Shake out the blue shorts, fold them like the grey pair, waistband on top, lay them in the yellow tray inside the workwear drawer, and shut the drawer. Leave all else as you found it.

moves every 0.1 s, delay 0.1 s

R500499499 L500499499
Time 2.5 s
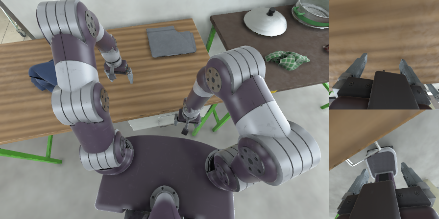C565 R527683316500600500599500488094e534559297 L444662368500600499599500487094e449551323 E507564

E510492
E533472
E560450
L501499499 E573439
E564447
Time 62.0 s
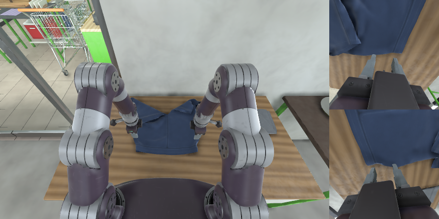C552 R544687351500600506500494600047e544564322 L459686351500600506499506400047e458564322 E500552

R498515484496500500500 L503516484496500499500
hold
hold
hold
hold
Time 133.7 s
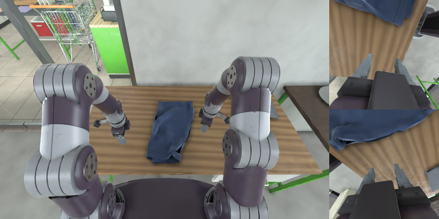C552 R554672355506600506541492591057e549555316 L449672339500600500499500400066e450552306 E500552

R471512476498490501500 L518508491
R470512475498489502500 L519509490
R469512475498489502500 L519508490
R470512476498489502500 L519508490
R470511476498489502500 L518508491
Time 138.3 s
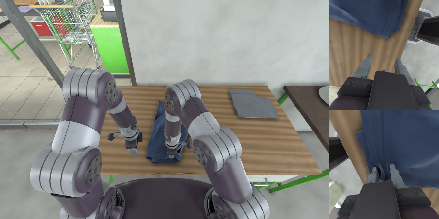C552 R508705331500600500500500600037e513579322 L462682329500600500500500400066e459557308 E500552

hold
hold
R501500499500500500490
R501500499500500500490
R500499499500500500494
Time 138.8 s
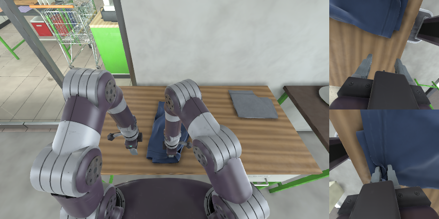C552 R508705331500600500500500600021e513579322 L462682329500600500500500400066e459557308 E500552

hold
hold
hold
R501500499500500500492
R501500500500500500492
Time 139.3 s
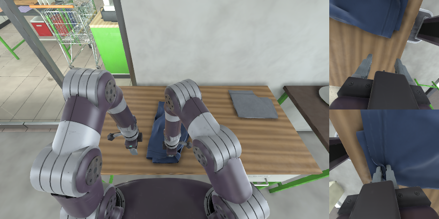C552 R508705331500600500500500600007e513579322 L462682329500600500500500400066e459557308 E500552

hold
R500499499
hold
hold
hold
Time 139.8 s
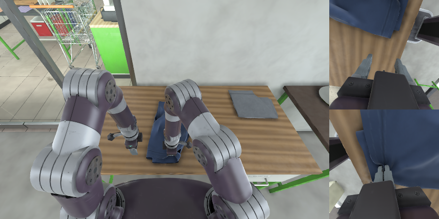C552 R508705331500600500500500600007e513579322 L462682329500600500500500400066e459557308 E500552

hold
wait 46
R503497502501500502500
R505497499501500505500
R505497496500500506500
R505497495498500508500
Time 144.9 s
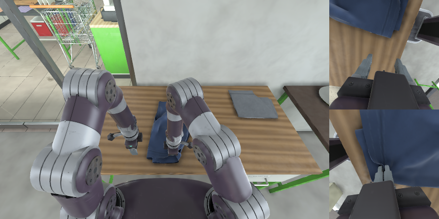C552 R510704331496600501500499600007e515578324 L462682329500600500500500400066e459557309 E500552

R509496496498500509500
R512496496499500511500
R513497496500500513500
R513498496500500514500
R512499496500500514500
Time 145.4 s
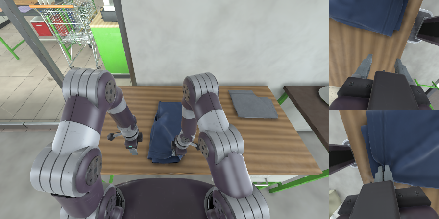C552 R515703330478598500500500600007e526577329 L462682329500600500500500400066e459557308 E500552

R511501497500501514500
R511502496500501514500
R511503496500500514500
R511504496500500513500
R509504497500500510500
